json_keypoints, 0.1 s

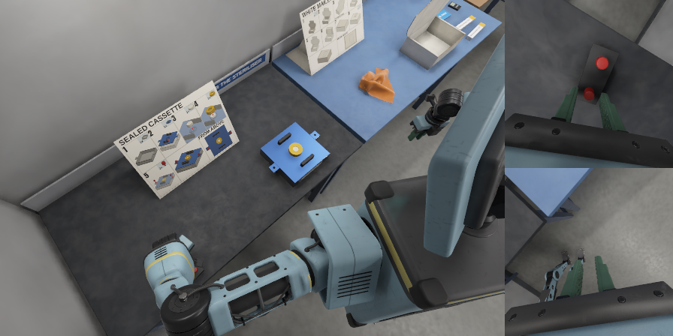R 396 -288 160, 0 0 -100, 2 -100 0, 22. L 115 662 44, -1 -1 -100, -69 72 0, 37. Base. Camera -52 464 1089, 41 -9 -91, -18 -98 2
{"right": {"points": [396.5, -288.4, 279.7, 395.7, -267.1, 159.8, 396.5, -308.8, 159.6]}, "left": {"points": [117.2, 663.2, 164.4, 95.5, 682.8, 44.5, 135.4, 641.4, 44.3]}, "base": [0.0, 0.0, 0.000]}

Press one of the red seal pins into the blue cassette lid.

{"right": {"points": [396.1, -288.9, 279.9, 395.4, -267.5, 160.0, 396.1, -309.3, 159.8]}, "left": {"points": [117.2, 663.5, 154.9, 95.5, 683.5, 35.1, 135.4, 642.1, 34.8]}, "base": [-0.1, -0.1, 0.000]}
